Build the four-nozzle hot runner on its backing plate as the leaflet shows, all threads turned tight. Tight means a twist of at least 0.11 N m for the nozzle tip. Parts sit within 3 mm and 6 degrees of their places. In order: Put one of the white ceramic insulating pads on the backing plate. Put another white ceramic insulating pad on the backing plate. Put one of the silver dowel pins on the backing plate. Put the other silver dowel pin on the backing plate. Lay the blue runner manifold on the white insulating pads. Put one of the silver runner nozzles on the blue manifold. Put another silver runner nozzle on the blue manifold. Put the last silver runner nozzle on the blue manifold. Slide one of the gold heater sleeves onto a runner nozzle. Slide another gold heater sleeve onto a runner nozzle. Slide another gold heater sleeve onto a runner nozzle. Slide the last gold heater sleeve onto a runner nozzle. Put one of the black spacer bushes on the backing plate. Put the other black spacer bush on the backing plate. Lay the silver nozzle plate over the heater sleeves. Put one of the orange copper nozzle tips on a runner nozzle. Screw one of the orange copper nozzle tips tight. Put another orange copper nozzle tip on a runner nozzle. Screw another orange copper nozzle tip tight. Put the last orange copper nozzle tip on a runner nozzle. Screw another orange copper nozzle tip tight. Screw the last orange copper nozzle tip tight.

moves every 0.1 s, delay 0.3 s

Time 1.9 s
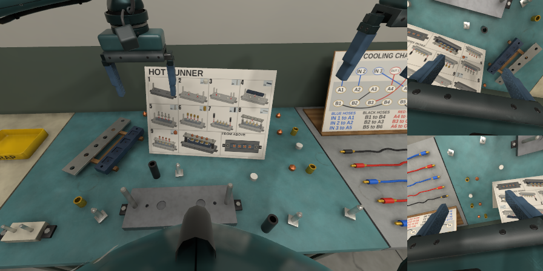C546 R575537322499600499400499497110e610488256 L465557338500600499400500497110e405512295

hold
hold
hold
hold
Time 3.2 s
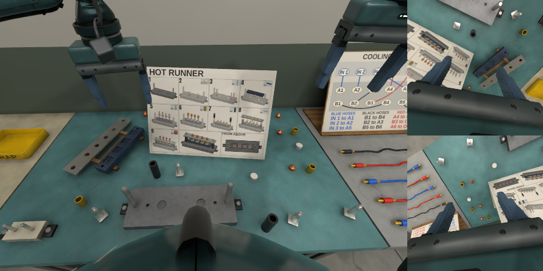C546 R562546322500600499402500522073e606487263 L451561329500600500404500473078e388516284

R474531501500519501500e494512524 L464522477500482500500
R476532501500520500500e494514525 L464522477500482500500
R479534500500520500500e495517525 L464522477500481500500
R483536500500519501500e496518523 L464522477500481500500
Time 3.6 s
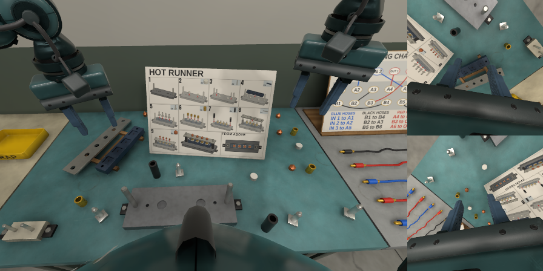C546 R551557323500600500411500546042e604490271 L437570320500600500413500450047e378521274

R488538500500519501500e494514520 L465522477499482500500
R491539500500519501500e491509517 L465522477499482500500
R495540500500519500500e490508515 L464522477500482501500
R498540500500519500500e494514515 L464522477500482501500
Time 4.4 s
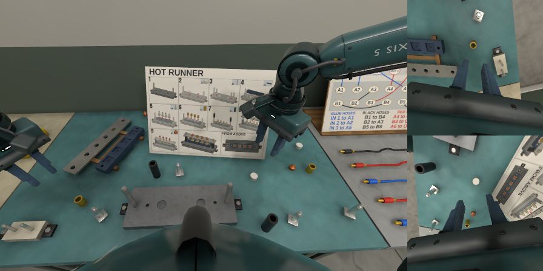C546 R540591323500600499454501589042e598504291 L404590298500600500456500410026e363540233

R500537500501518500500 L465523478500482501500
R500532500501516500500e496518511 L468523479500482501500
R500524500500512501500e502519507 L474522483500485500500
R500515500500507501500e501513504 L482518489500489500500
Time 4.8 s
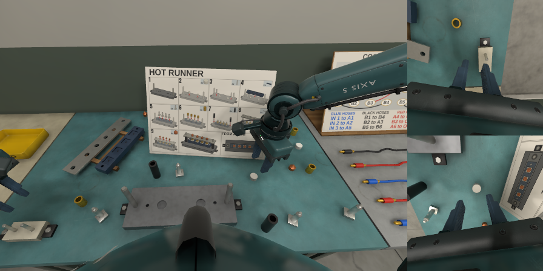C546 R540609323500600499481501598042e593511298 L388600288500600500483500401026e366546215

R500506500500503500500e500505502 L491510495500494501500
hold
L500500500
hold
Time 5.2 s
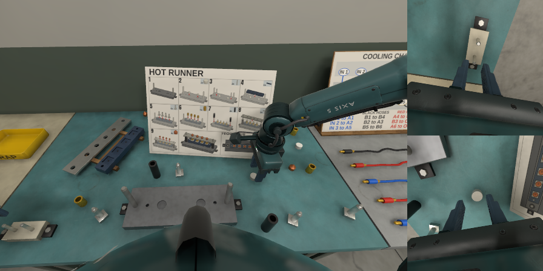C546 R540618323500600500496500600042e593516300 L378609282500600500504500400026e368548208

R501498500
R507486496
R515474490
R526471482
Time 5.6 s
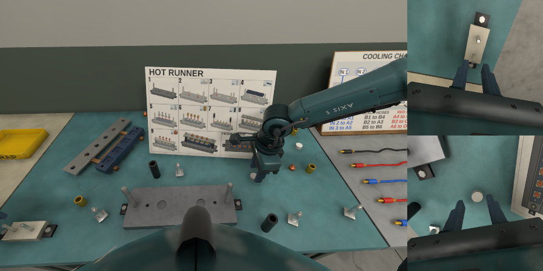C546 R540618323500600500497500600042e594516300 L378609282499600500504500400026e368548208

R536477475
R542488470
R545496467e544510451
R546499467500500499500e544520444
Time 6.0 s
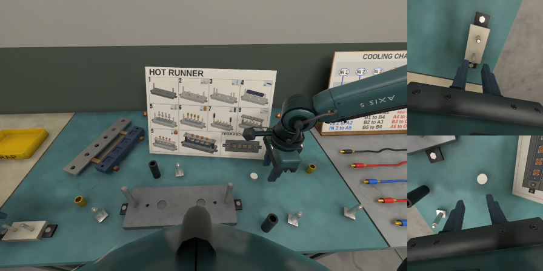C546 R551607316500600500497500600042e606510287 L378609282499600500504500400026e368548208

R544500468e541530438
R534501474e531534445
R524501482e519536459
R521500487499501498500e517550459
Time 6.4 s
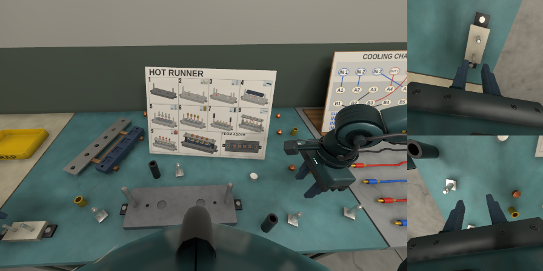C546 R570606301499600500496500600042e625518262 L378609282499600500504500400026e368548208

R520500488
R520501486500500499500e499585455
R527501481e488580448
R534501475499501499500e482556444
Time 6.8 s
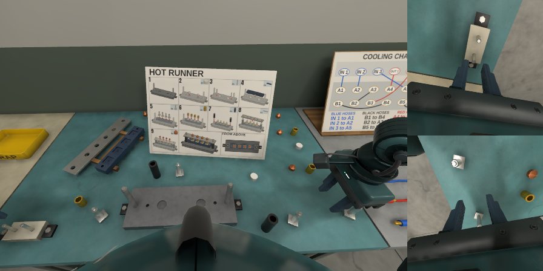C546 R579606295499600500497500600042e633542243 L378609282499600500504500400026e368548208

R540502470e481530443
R545503468499501498500e479516442
R546505466e475512445
R545508466499500498500
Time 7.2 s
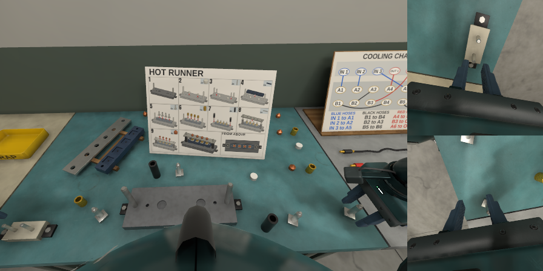C546 R591607285498600500496500600042e626568219 L378609282499600500504500400026e368548208

R538509472499500498500
R529507479
R517504488
R508502495
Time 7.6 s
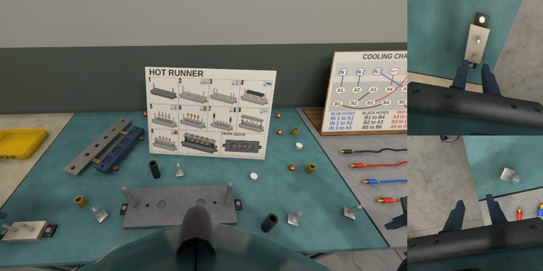C546 R609610272499600500496500600042e615573199 L378609282499600500504500400026e368548208

hold
hold
hold
R500499516505500500500
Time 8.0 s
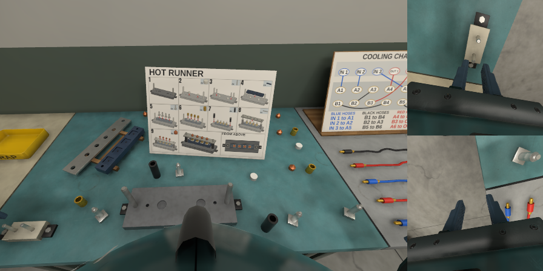C546 R613611269500600500496500600042e612572195 L378609282499600500504500400026e368548208

R501499533511500501500
R502499546515500501500
R502498552518500500500
R502497554519500500500
R501497556520500501500
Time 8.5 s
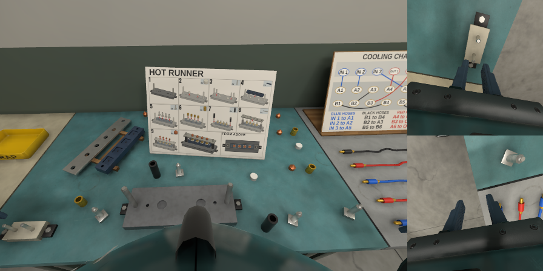C546 R614611278499599510497490599042e615574200 L378609282499600500504500400026e368548208

R500497555520500501500
R498496554518500500500
R493497552512500500500
R489499549504499500500
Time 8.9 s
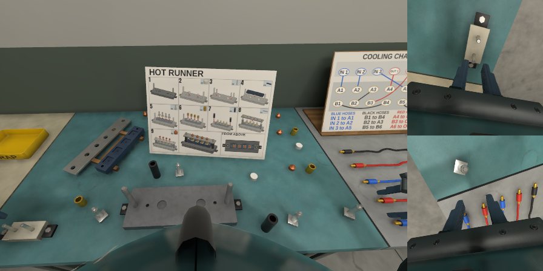C546 R614610302498593537497463593042e617578209 L378609282499600500504500400026e368548208

R487500540497499500500
R486500530493500500500e519475544
R486500524491500500500e515472543
R487501521491500500500e510475541
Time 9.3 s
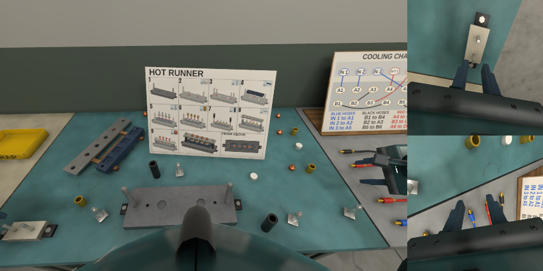C546 R611609323498588548497452588042e624574226 L378609282499600500504500400026e368548208

R490501519491501500500e502490537
R490501517492501500500
R489500517493500500500
R489500517493500500500
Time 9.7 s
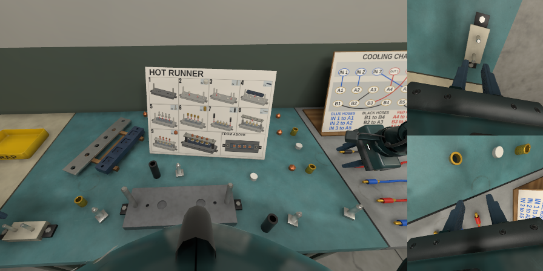C546 R606609333499593536497464593042e628565244 L378609282499600500504500400026e368548208

R487501521491500500500
R481501529487500500500
R477502535485500500500
R478508533486500499500
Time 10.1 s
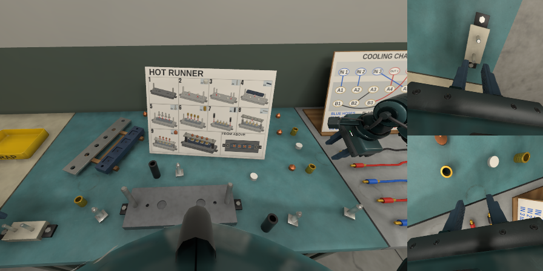C546 R601609341499597524498476597042e622572259 L378609282499600500504500400026e368548208

R483515525489500499500
R491519514494500500500
R497518506
R500511502
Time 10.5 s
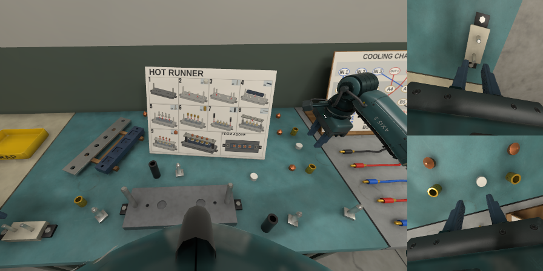C546 R593611353500600505497495600042e610575279 L378609282499600500504500400026e368548208

hold
hold
hold
R497508501500499500500
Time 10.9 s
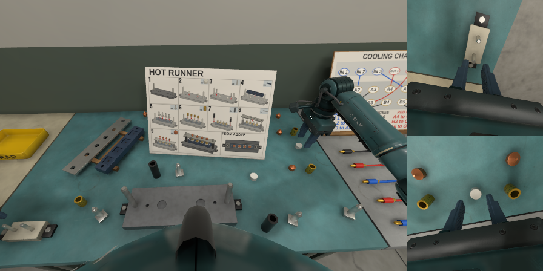C546 R590618357500600499497501600042e604576284 L378609282499600500504500400026e368548208

R495516502
R496517502
R499513501
R500507500
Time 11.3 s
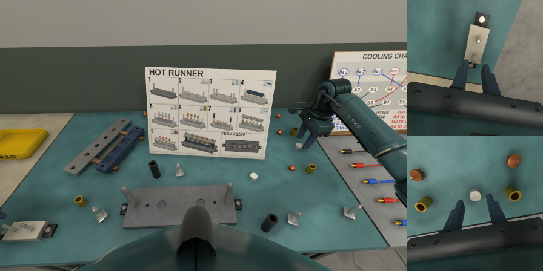C546 R589621357500600500496500600042e604577284 L378609282499600500504500400026e368548208

hold
hold
R500499500501500501460
R500500500501500501460
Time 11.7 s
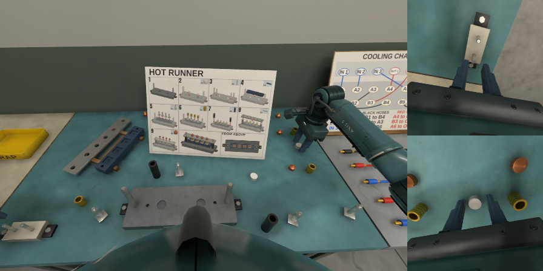C546 R589625358500600499496501600042e603578284 L378609282499600500504500400026e368548208

R500500500500500500463
hold
hold
hold
R500497500
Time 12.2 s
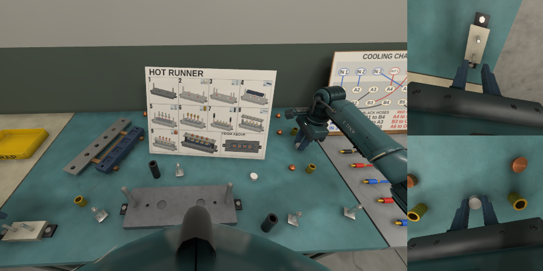C546 R589625357499600500496500600023e603578284 L378609282499600500504500400026e368548208

R498483499e500498501
R495468498e501495503
R483461493e505490503
R471464486e510484502
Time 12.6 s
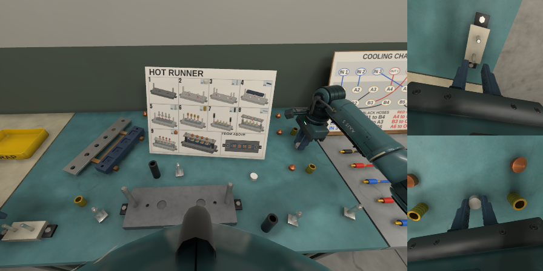C546 R589622357499600500496500600022e603578284 L378609282499600500504500400026e368548208

R461476481e510483501
R454490477e507486501
R450499476500499501500e504489503
R450502476e499494505
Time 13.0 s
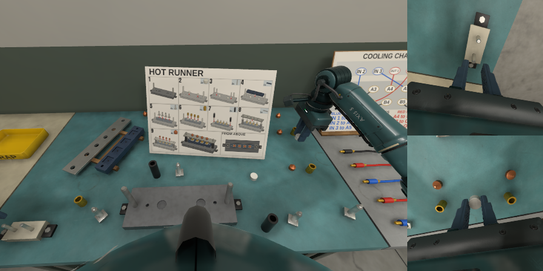C546 R578607352500600500496500600022e607572285 L378609282499600500504500400026e368548208

R450503475e493497509
R449504475e489499511
R450504476e486499514
R450503476e482500516
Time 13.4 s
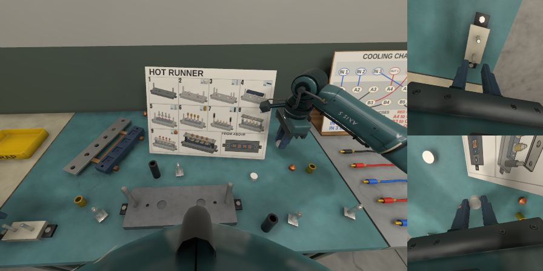C546 R556608342500600501496499600022e606569287 L378609282499600500504500400026e368548208

R450503476e479499517
R450503476e477498518
R451503476e472501518
R450503475e469499519
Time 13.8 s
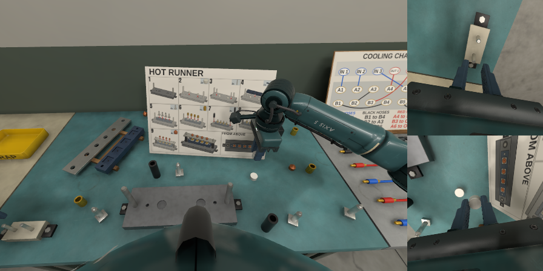C546 R535609331500600500496500600022e598569294 L378609282499600500504500400026e368548208

R450502476e466500518
R451502476e462502516
R451503476499500501500e460496516
R451503476e457495514
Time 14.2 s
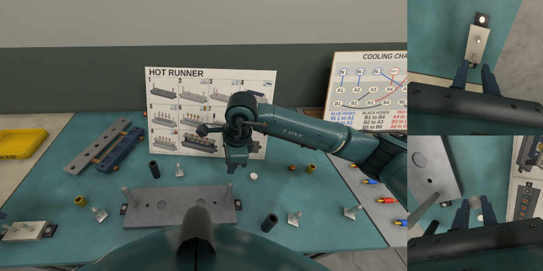C546 R513611320501600501496499600022e585568302 L378609282499600500504500400026e368548208

R451503476e454502509
R451503476e452506504
R451504476e451506500
R454505477500500500500
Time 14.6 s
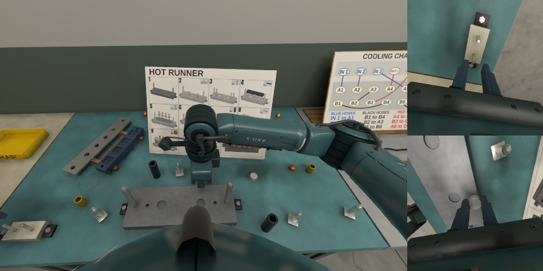C546 R492612310501600500496500600022e566568308 L378609282499600500504500400026e368548208

R463508481
R474510487
R486507493 L501500500
hold
